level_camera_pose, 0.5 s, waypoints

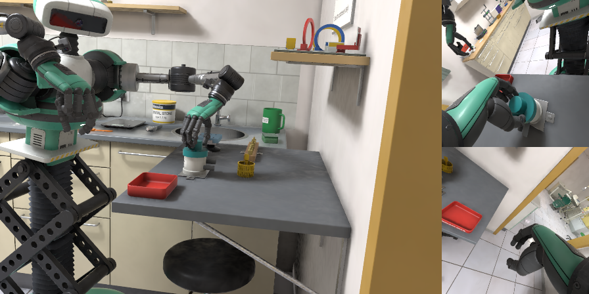R -299 158 860, 0 100 0, 96 0 -28, 28, tips 15 26 124, 24 68 125, 6 68 125, -10 40 66, -21 39 60. L -59 249 1209, 0 100 0, 81 1 59, 44, tips 15 -17 125, 21 -76 125, 4 -76 126, -12 -77 122, -27 -79 110. Base. Camera 348, 1 21 98, 100 -6 0
R425540465500600500596500472028t500500500i500500500m500500500r500500500l500500500 L485562552500600500581501559044t500500500i500500500m500500500r500500500l500500500 B500500500

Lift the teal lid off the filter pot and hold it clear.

Ri500499500l500500499 L485562552500600500596500527032t500495500i500505500m500506500r500508500l500508500
